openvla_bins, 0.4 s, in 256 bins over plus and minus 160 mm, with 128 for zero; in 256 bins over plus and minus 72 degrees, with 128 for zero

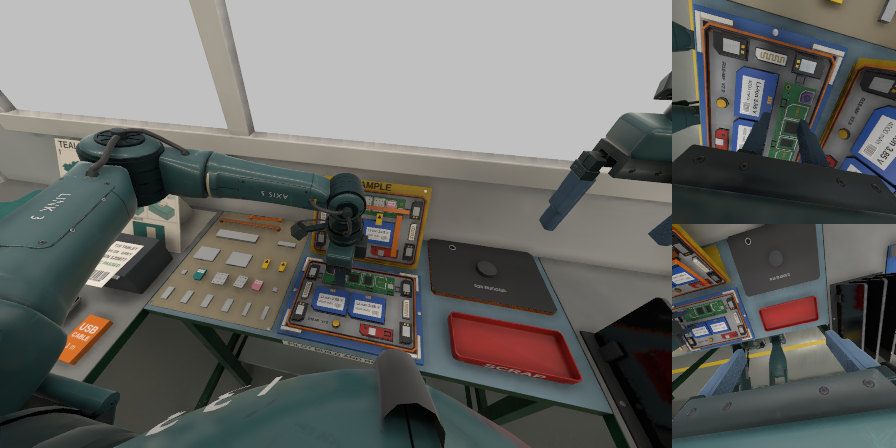R 324 2 296, 0 73 69, 98 14 -15, 110. L 15 106 546, 0 72 69, 21 -68 71, 38. Base. Head 12 43. Camera 1263, 0 -73 -69

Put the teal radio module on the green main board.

128 128 128 128 128 128 255 48 123 133 128 128 128 88 128 128 128 128 128
